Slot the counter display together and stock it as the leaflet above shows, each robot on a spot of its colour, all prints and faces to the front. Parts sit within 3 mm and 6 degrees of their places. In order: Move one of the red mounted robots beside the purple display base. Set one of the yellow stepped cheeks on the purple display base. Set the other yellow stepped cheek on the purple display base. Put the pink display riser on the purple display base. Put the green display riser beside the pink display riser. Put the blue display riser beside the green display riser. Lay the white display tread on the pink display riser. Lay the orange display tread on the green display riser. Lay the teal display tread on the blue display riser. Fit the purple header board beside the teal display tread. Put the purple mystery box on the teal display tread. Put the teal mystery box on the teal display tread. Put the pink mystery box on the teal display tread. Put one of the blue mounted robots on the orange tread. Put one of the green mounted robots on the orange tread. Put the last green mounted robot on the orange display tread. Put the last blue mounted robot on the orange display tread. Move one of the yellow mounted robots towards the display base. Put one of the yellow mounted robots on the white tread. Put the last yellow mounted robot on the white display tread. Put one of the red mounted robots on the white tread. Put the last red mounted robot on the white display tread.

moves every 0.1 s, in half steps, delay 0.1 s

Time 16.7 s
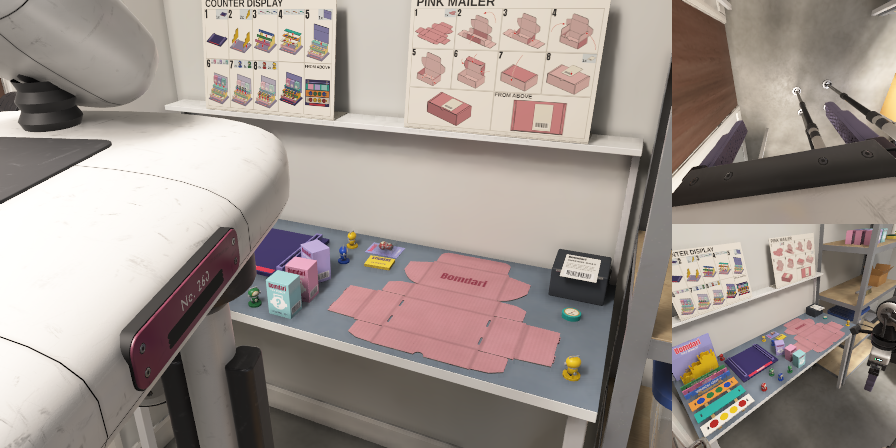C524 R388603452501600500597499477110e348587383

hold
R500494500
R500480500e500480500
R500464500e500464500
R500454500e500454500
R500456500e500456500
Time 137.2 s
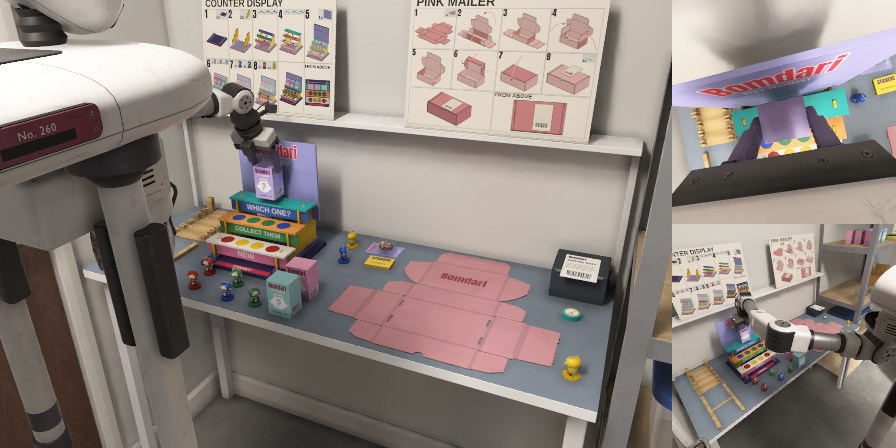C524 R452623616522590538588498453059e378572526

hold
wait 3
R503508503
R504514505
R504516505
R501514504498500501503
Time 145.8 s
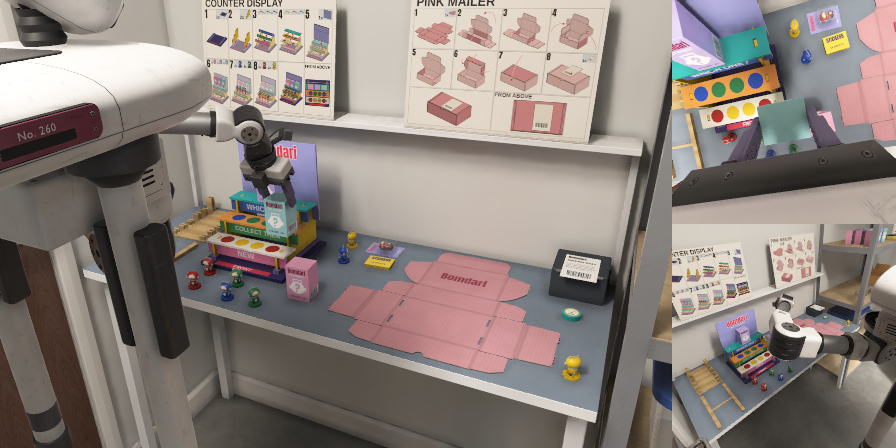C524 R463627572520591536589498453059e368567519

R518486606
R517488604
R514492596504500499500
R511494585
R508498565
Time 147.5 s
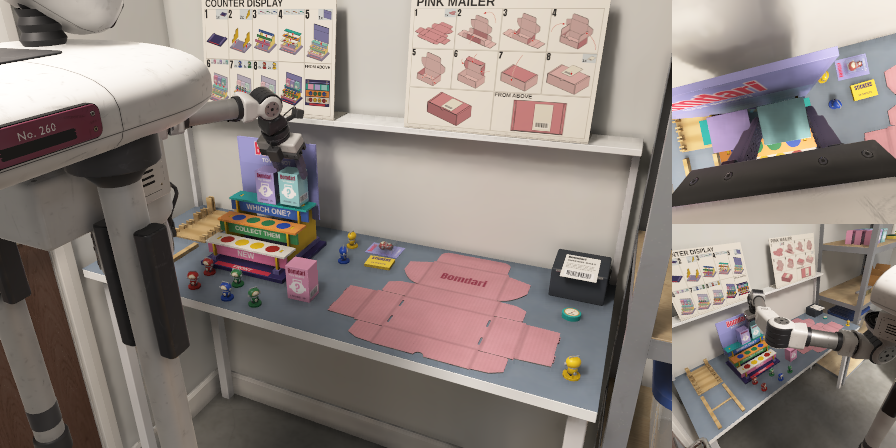C524 R469626608522590537588498453059e385574530

hold
hold
hold
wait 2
R499482498
R501464497
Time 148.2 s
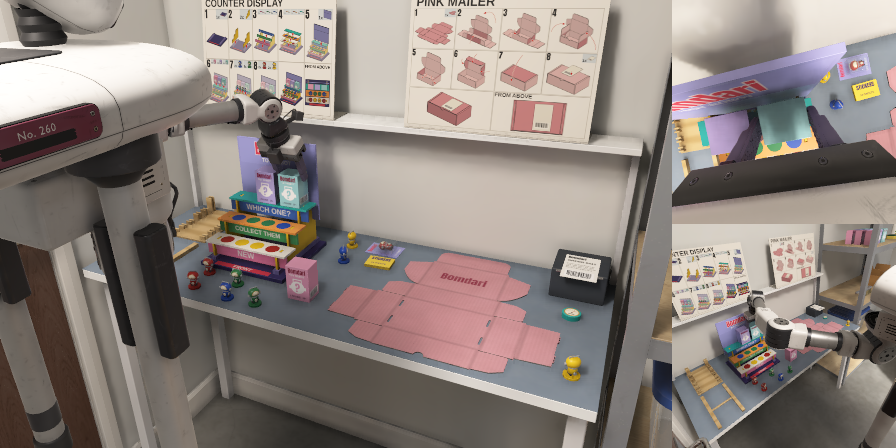C524 R468626609522590537588498453062e385574530

R501460491
R501470479500500500506
R501488451
R502504423500498500500
R506526408499496503500
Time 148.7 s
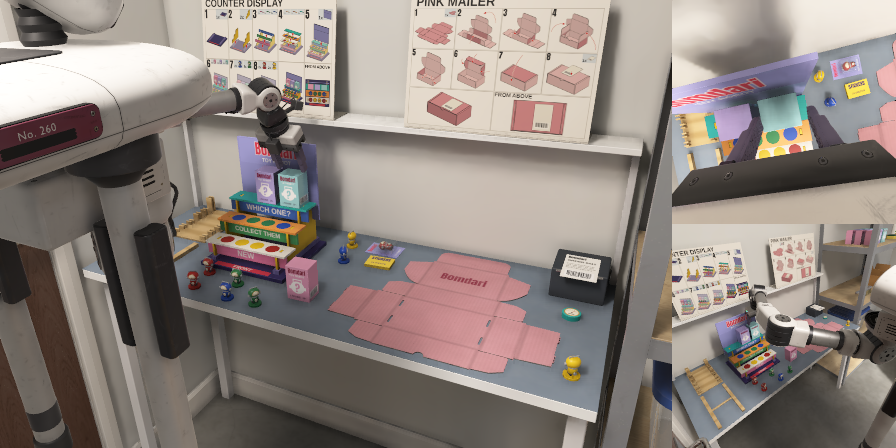C524 R469620599521590538589498454068e381569527

R506546403
R507562405498498501500
R506566408500498500500
R506568410500498500500
R509568411
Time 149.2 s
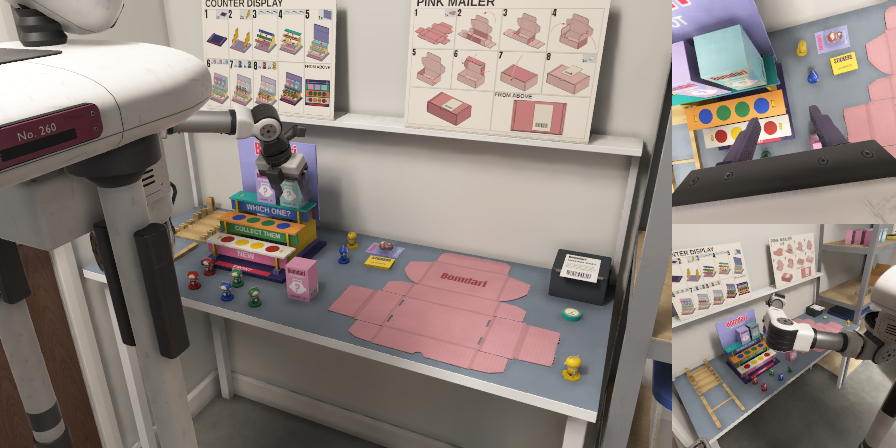C524 R470635574519591538590500456068e374569523

R508568409497498499500e495526504
R509566411
R507562418
R506556429
R506544448
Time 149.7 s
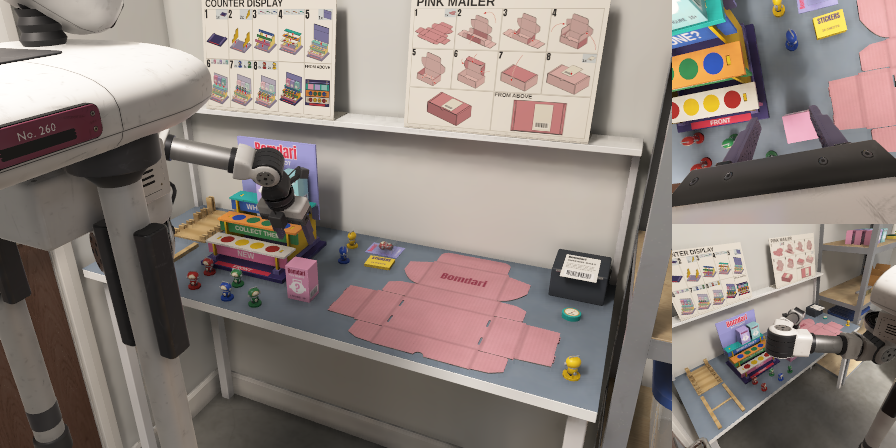C524 R471651553519591538591499458068e374575525

R504532467
R501518485
hold
R500500500500500500500
hold
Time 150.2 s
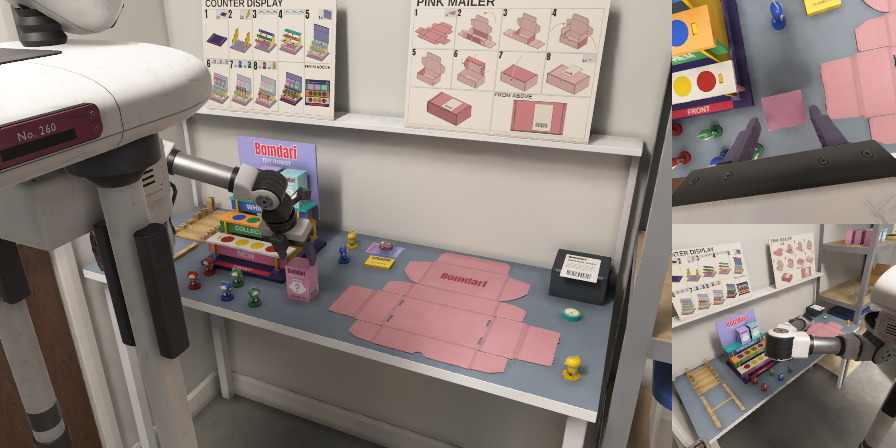C524 R472657547518591537591499458068e375577526

hold
R500502500
R501504502
R501508504
R504510505
R504510505
R501510504
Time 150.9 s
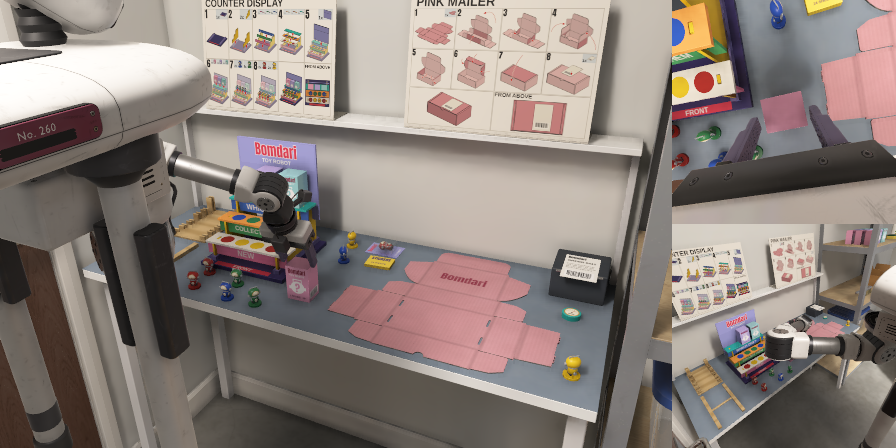C524 R472659548518591537591499458068e375578527

R501510504
R501510504
R503510503
R501510504
R502510506
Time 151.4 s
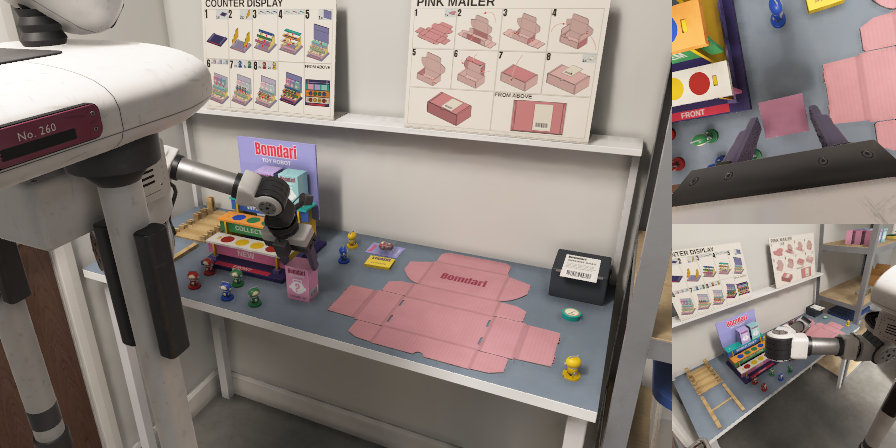C524 R473662549518591537591499458068e376580527

R502510506
R504510505
R501510504
hold
hold
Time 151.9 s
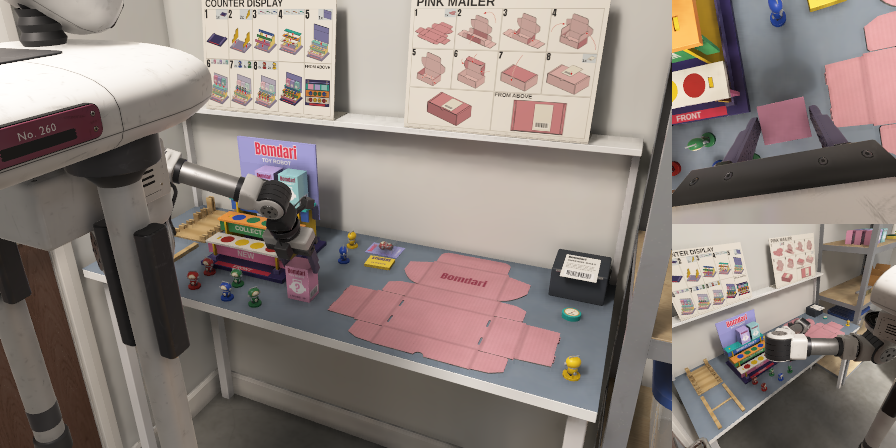C524 R473664550519591537591499458068e377582528

R500500500500500500497
hold
hold
R500500500500500500497
hold
R500500500500500500497
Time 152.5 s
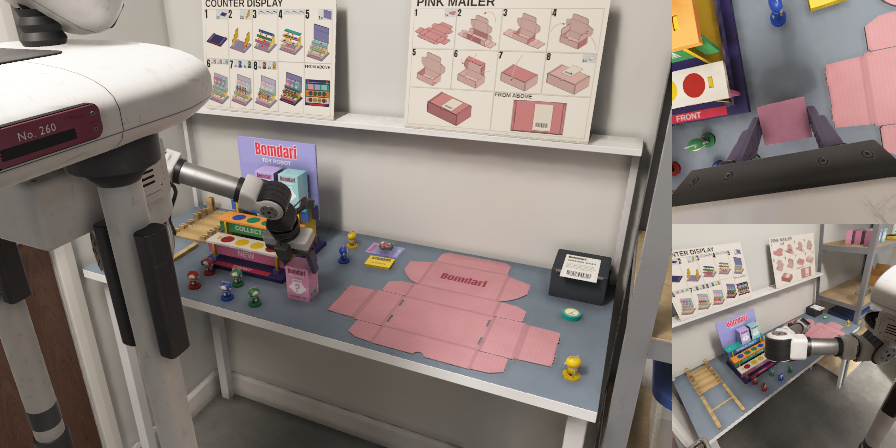C524 R473664550519591537591499458062e377582528

hold
R500500500500500500497
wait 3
R500500500500500500497
hold
hold
R498482501
R494462506
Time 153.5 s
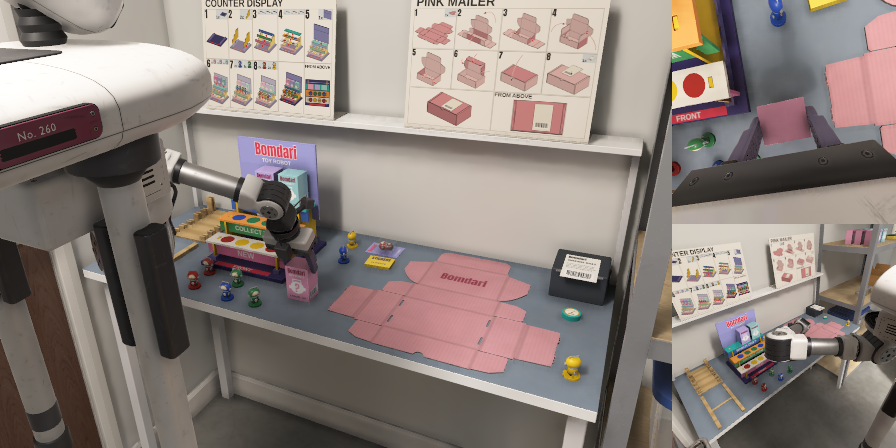C524 R473662551519591537591499458059e376581528

R477444520
R461434536
R446430547e451462459
R440432553e448468456
R435438559e450474455
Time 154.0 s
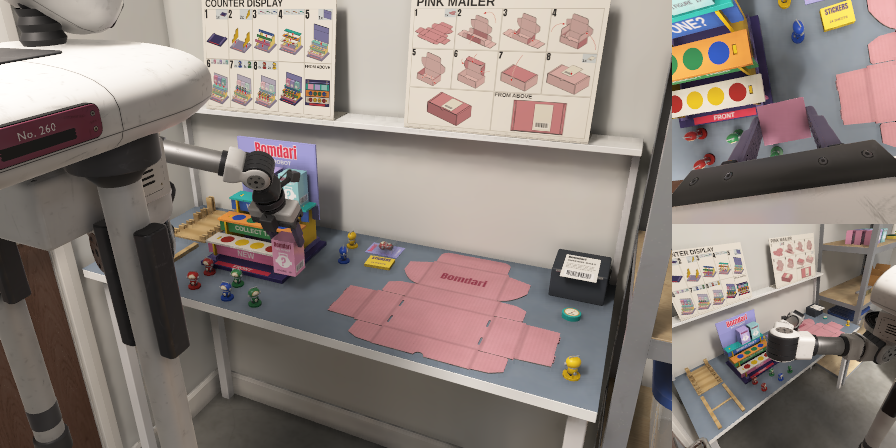C524 R461644561519591537591499457059e366571519

R434444561e457482459
R432450564
R432454568500502500500
R433458572
R437460577
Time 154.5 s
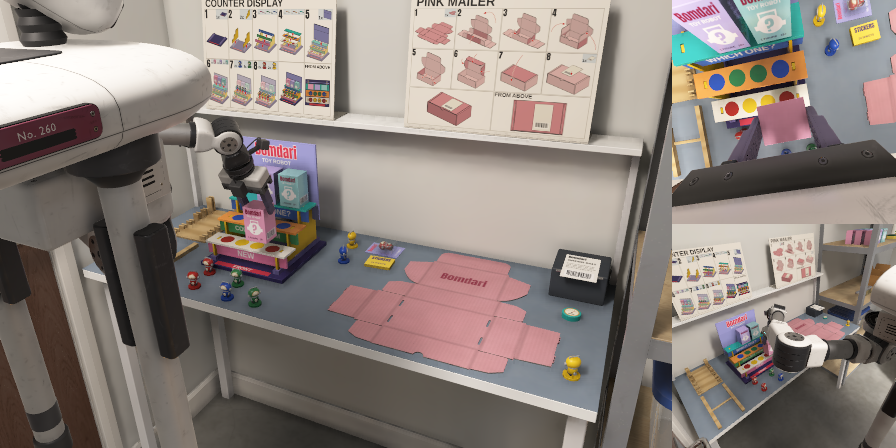C524 R445632577520591537590498456059e356568510

R440466581
R444470586
R449474590502502499500
R459476595
R473482599
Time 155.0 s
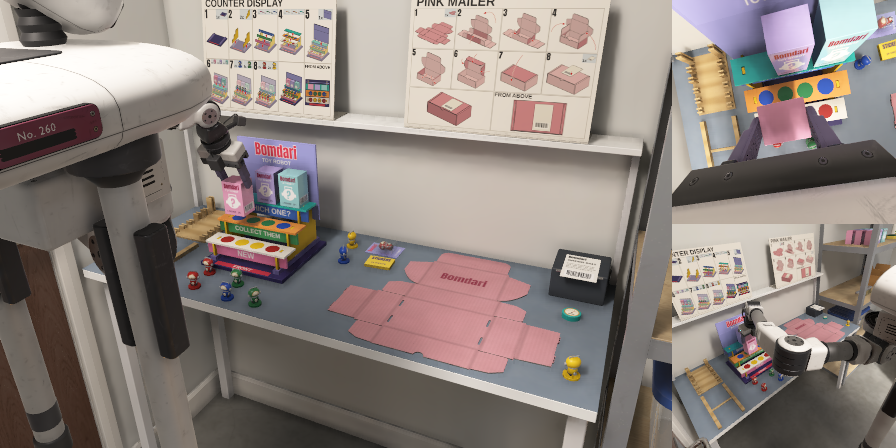C524 R431623603521590537589498455059e358571512

R487486601501502502500
R504494596
R518498582
R525504559
R524506536
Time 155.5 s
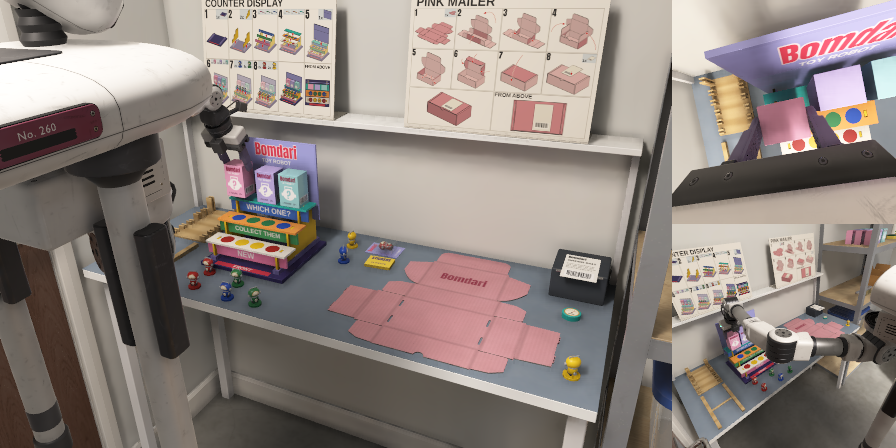C524 R434623624521590537589498454059e373576525

R516504516
R506502504500502500500
hold
hold
hold
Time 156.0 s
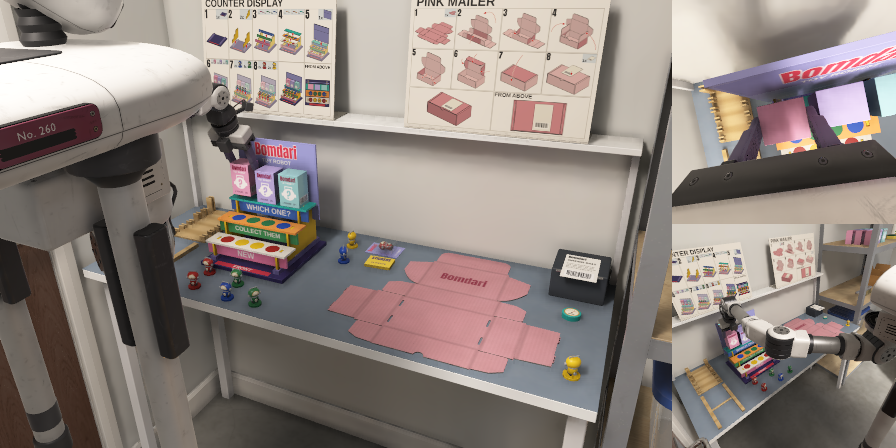C524 R435623625522590537588498453059e376576526

hold
R505506503
R509512503
R509516501
R504516501500500500503
hold
